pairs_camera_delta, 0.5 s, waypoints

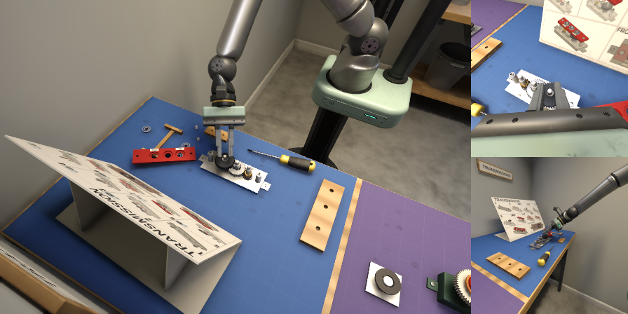R -28 -12 724, 3 100 2, -100 3 -8, 18. Camera 1496, 5 -61 -79

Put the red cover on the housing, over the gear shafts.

position x=-35 y=-22 z=-18 rotation rx=+10.9 ry=-21.8 rz=+0.8 grip=+34
